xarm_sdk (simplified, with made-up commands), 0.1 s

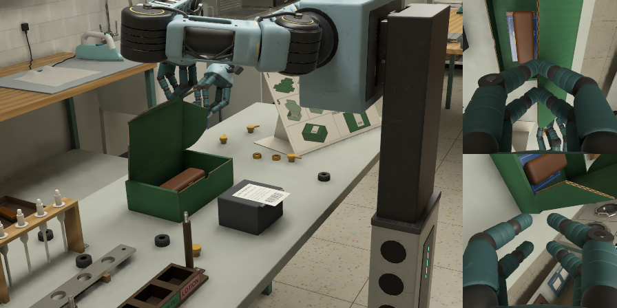R 491 -109 184, 4 71 -71, 40 64 66, 15, tips 19 -15 131, 19 15 131, -19 16 131, -19 -15 131. L 444 105 282, 19 0 -98, 98 -3 19, 0, tips 19 3 130, 19 -5 131, -19 -5 130, -19 2 130. Base. Camera -383 1258 662, 47 -81 -36, -87 -49 -4
right.set_servo_cartesian([490.7, -109.4, 184.3, 137.1, -15.0, 161.5])
right.set_gripper_position(112)
right.move_thumb(18.6, -15.4, 131.4)
right.move_index(18.6, 15.5, 131.2)
right.move_middle(-18.6, 15.5, 131.2)
right.move_ring(-18.6, -15.4, 131.2)
left.set_servo_cartesian([443.6, 105.3, 282.1, 168.9, -0.4, 88.4])
left.set_gripper_position(0)
left.move_thumb(18.7, 2.5, 129.9)
left.move_index(18.6, -4.9, 130.8)
left.move_middle(-18.6, -4.8, 130.3)
left.move_ring(-18.6, 2.5, 129.6)
base.move(0.0, 0.0, 0.0)

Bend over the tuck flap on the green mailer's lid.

right.set_servo_cartesian([492.4, -109.2, 183.9, 137.1, -15.1, 161.4])
right.set_gripper_position(111)
right.move_index(18.6, 15.8, 131.3)
right.move_middle(-18.6, 15.5, 131.5)
right.move_ring(-18.6, -15.4, 131.6)
left.set_servo_cartesian([434.7, 105.9, 246.5, 160.4, -0.1, 88.5])
left.move_thumb(18.8, -0.3, 128.7)
left.move_index(18.6, 3.4, 126.8)
left.move_middle(-18.6, 2.4, 126.9)
left.move_ring(-18.6, -3.1, 126.9)
base.move(0.2, -0.1, 0.0)
